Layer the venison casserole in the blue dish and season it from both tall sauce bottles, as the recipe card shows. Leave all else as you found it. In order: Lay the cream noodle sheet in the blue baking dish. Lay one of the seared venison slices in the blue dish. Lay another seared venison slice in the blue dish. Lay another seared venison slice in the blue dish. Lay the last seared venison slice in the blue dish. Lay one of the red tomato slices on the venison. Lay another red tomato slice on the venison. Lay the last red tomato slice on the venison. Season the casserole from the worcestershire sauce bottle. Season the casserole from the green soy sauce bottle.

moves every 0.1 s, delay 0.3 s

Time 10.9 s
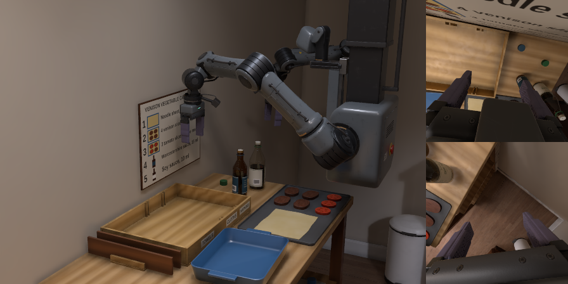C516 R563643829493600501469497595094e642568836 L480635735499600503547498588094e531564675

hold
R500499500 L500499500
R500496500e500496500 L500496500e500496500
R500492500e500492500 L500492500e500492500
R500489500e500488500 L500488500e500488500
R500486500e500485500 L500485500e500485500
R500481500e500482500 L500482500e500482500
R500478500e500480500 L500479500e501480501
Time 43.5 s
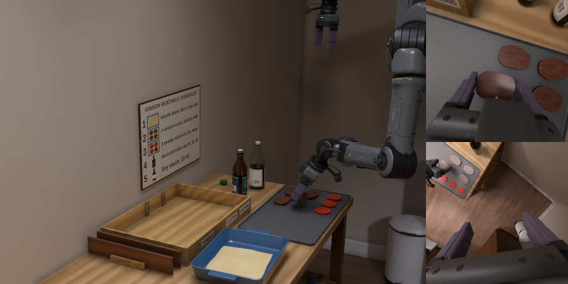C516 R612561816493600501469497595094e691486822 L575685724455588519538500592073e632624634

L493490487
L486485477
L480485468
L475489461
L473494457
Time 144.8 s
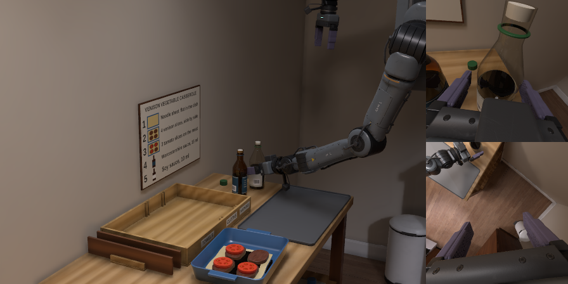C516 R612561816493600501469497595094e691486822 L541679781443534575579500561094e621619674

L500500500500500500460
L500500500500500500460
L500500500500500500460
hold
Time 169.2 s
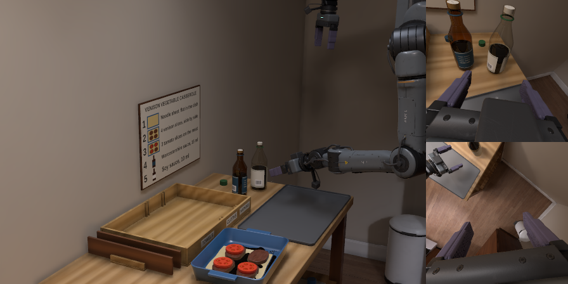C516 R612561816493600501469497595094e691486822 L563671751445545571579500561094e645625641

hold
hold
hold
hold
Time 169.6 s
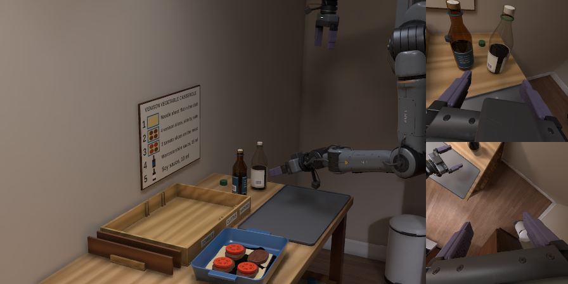C516 R612561816493600501469497595094e691486822 L563671751445545571579500561094e645625641

hold
hold
hold
hold
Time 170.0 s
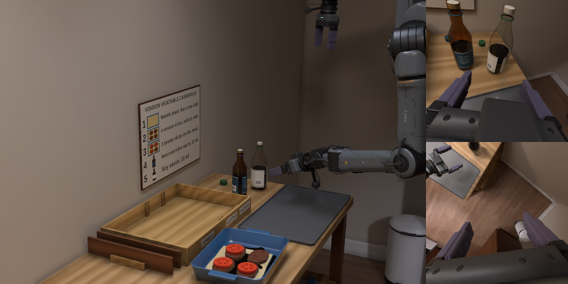C516 R612561816493600501469497595094e691486822 L563671751445545571579500561094e645625641

hold
hold
hold
hold
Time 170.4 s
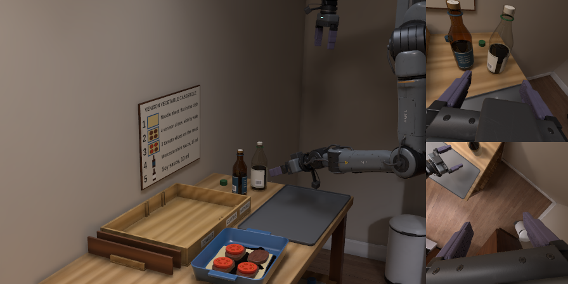C516 R612561816493600501469497595094e691486822 L563671751445545571579500561094e645625641

hold
hold
hold
hold
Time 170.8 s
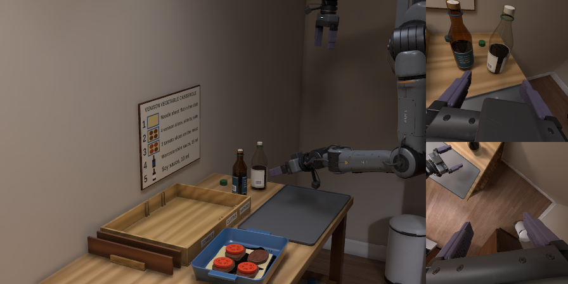C516 R612561816493600501469497595094e691486822 L563671751445545571579500561094e645625641

hold
hold
hold
hold
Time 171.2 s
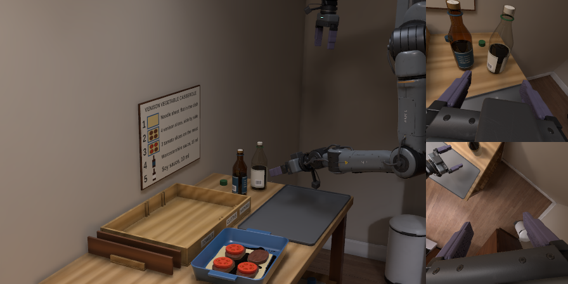C516 R612561816493600501469497595094e691486822 L563671751445545571579500561094e645625641

hold
hold
hold
hold
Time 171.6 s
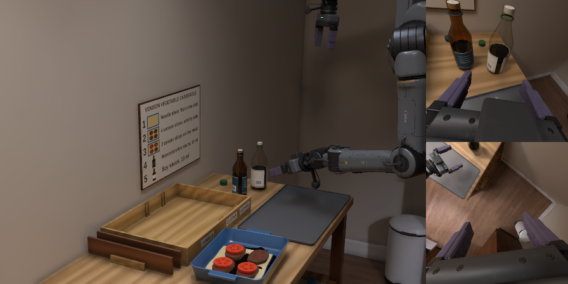C516 R612561816493600501469497595094e691486822 L563671751445545571579500561094e645625641

hold
hold
hold
hold
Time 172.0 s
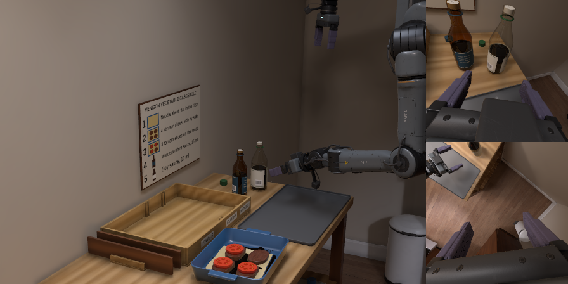C516 R612561816493600501469497595094e691486822 L563671751445545571579500561094e645625641

hold
hold
hold
hold
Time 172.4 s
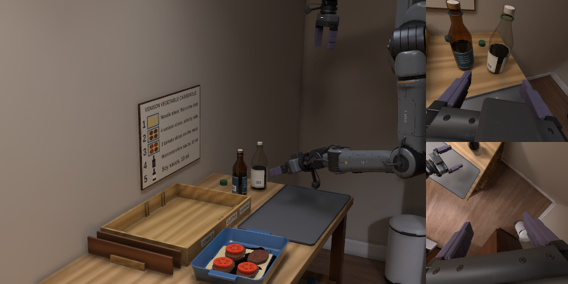C516 R612561816493600501469497595094e691486822 L563671751445545571579500561094e645625641

hold
hold
hold
hold
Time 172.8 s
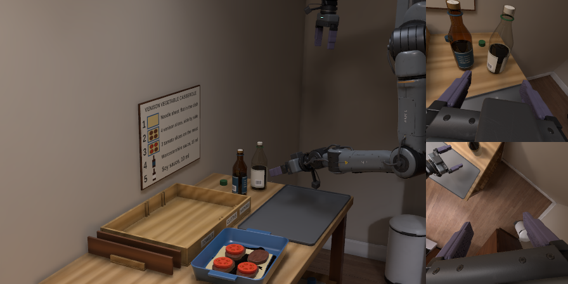C516 R612561816493600501469497595094e691486822 L563671751445545571579500561094e645625641

hold
hold
hold
hold
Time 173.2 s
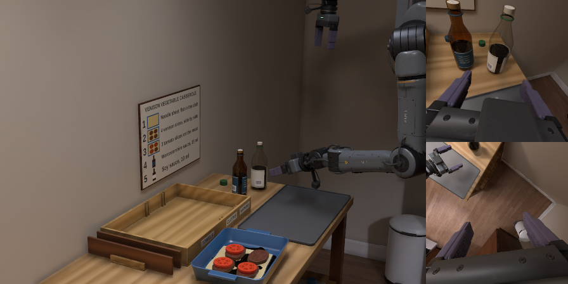C516 R612561816493600501469497595094e691486822 L563671751445545571579500561094e645625641

hold
hold
hold
hold
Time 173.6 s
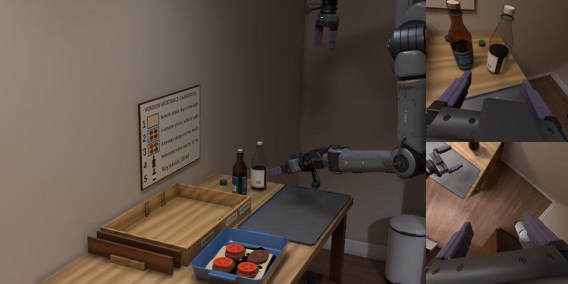C516 R612561816493600501469497595094e691486822 L563671751445545571579500561094e645625641

hold
hold
hold
hold
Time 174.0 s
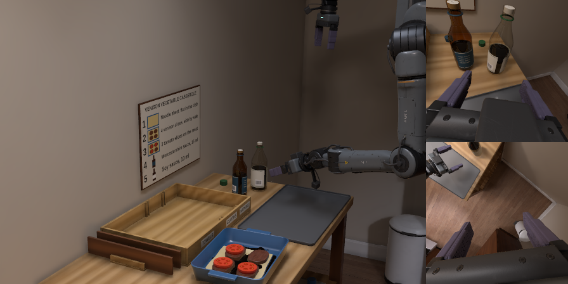C516 R612561816493600501469497595094e691486822 L563671751445545571579500561094e645625641

hold
hold
hold
hold
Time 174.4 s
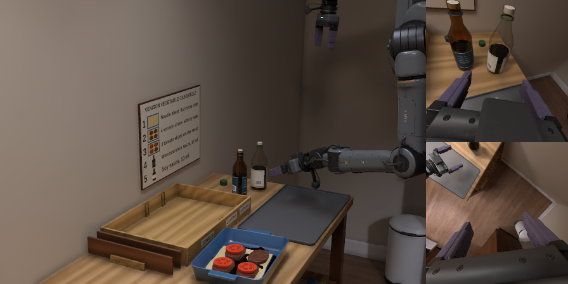C516 R612561816493600501469497595094e691486822 L563671751445545571579500561094e645625641

hold
hold
hold
hold
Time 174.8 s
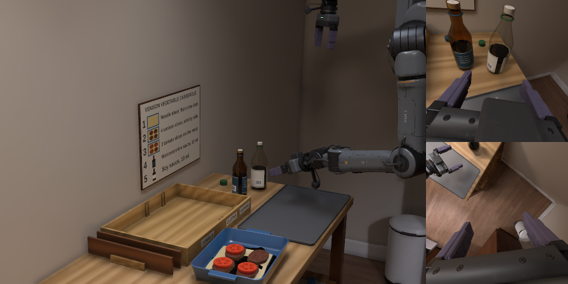C516 R612561816493600501469497595094e691486822 L563671751445545571579500561094e645625641

hold
hold
hold
hold
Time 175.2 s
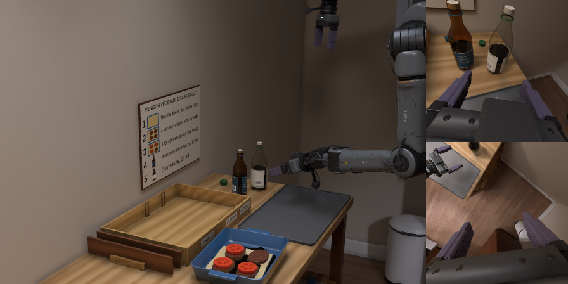C516 R612561816493600501469497595094e691486822 L563671751445545571579500561094e645625641

hold
hold
hold
hold
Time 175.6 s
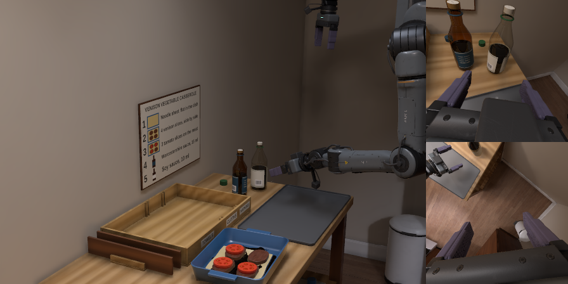C516 R612561816493600501469497595094e691486822 L563671751445545571579500561094e645625641

hold
hold
hold
hold
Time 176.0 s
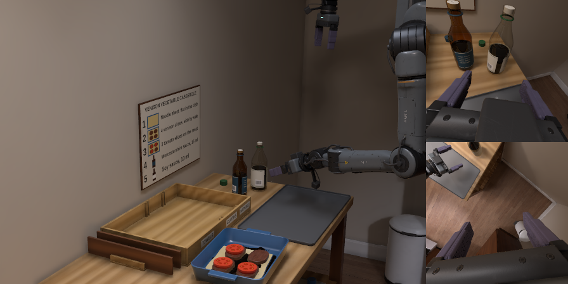C516 R612561816493600501469497595094e691486822 L563671751445545571579500561094e645625641

hold
hold
hold
hold
